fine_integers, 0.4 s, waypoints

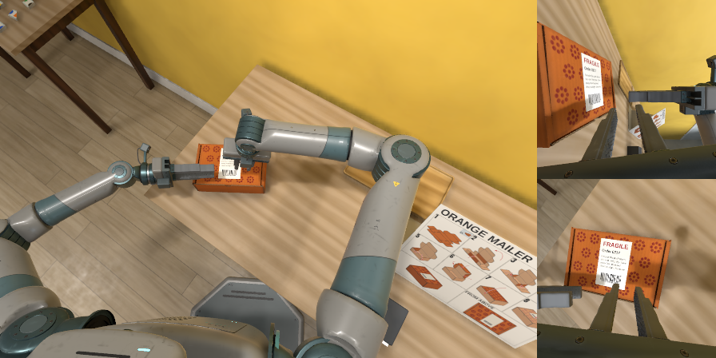R 573 -18 153, 10 21 -97, 4 -98 -21, 27. L 547 83 158, 19 -96 -22, 4 -22 98, 34. Base. Camera 181 -162 1042, 37 6 -93, 7 -100 -4
57260,-1754,15336,-29287,-418,-1489,2748,54677,8302,15794,17881,1720,1417,3401,0,0,0

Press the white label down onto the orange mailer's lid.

52372,-11402,18671,-29249,-485,-2043,3949,51529,14561,22150,19056,1781,1256,4001,-15,22,-1
